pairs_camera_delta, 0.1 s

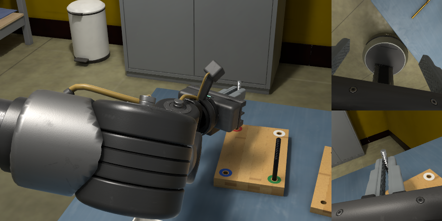R 135 -32 892, 59 -28 76, 81 28 -52, 7. L -53 -258 928, 3 85 52, 33 48 -81, 110. Camera 545, -3 -85 -52

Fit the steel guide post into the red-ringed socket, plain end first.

R: position x=+0 y=+3 z=+3 grip=-7 | L: position x=+0 y=+0 z=+0
